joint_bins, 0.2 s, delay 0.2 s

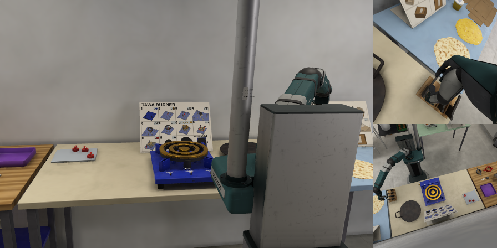R joints 40 62 47 59 49, 623 -429 1011, 13 48 -87, 11 -88 -47, 17, tips 17 24 107, 17 69 108, 6 44 74. Torso joints 708. Base. Camera -855 432 1464, 96 -14 -26, -14 -99 3

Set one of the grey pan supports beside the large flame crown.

130 129 128 139 151 46 128 128 128 128 128 128 128 128 128 128 128 128 128
